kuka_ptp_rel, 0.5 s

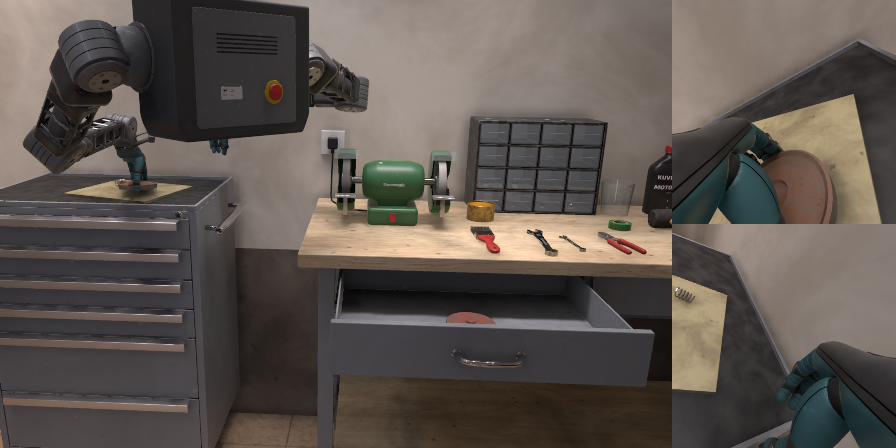R joints 41 70 -47 112 48 -64 48, 551 -361 342, 2 0 -100, 99 -10 1, 38, tips 15 20 124, 21 73 125, 4 74 125, -12 73 122. L joints 52 3 -61 67 36 -57 19, 615 -108 247, 0 -5 -100, -81 59 -3, 96, tips 16 17 120, 22 -105 124, 5 -105 126, -12 -101 122. Torso joints 491. Base. Camera -1025 714 600, 67 -69 -26, -72 -70 1

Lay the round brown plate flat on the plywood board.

R: PTP_REL {A1 -3.22, A2 7.79, A3 1.02, A4 3.28, A5 2.77, A6 4.39, A7 1.44}
R: GRIP(38.6)
L: GRIP(92.1)
